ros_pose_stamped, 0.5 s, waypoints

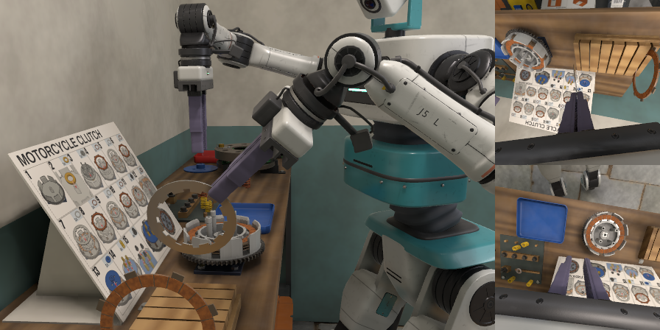R 488 -71 1040, 0 0 -100, 38 93 0, 26. L 519 264 1027, 55 -46 -69, 35 88 -31, 2. Base. Camera 657 900 1196, -27 -94 -20, -96 28 -2
right_pose: {position: {x: 0.4880, y: -0.0712, z: 1.0397}, orientation: {x: -0.192, y: -0.981, z: 0.001, w: 0.000}}
right_gripper: {position: 0.0260}
left_pose: {position: {x: 0.5185, y: 0.2644, z: 1.0272}, orientation: {x: 0.116, y: 0.913, z: -0.211, w: 0.330}}
left_gripper: {position: 0.0016}
base: {forward: 0.0000, left: 0.0000, turn_left: 0.000}

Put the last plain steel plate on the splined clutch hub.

right_pose: {position: {x: 0.4881, y: -0.0714, z: 1.0396}, orientation: {x: -0.192, y: -0.981, z: 0.001, w: 0.000}}
left_pose: {position: {x: 0.4715, y: 0.1621, z: 1.0158}, orientation: {x: -0.034, y: 0.856, z: -0.464, w: 0.223}}
left_gripper: {position: 0.0000}
base: {forward: 0.0003, left: -0.0001, turn_left: 0.000}
